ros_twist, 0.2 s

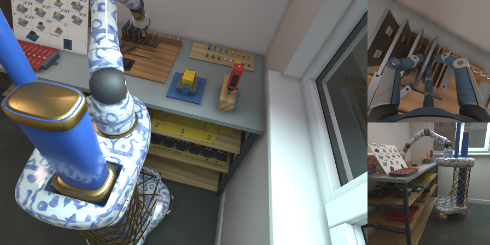R 764 146 935, 58 10 -81, -1 -99 -13, 26, tips 0 -21 146, 18 11 146, -18 10 146. Base. Camera -395 -291 1628, 62 6 -78, 22 -97 10

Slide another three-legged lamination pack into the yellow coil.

twist: {linear: {x: 0.000, y: 0.000, z: 0.000}, angular: {x: 0.00, y: 0.00, z: 0.00}}
gripper: {position: 0.018}
thumb: {thumb_x: 0.000, thumb_y: 0.019, thumb_z: 0.001}
index: {index_x: -0.015, index_y: -0.010, index_z: 0.001}
middle: {middle_x: 0.019, middle_y: -0.010, middle_z: 0.001}
cmd_vel: {linear: {x: 0.000, y: 0.000}, angular: {z: 0.00}}
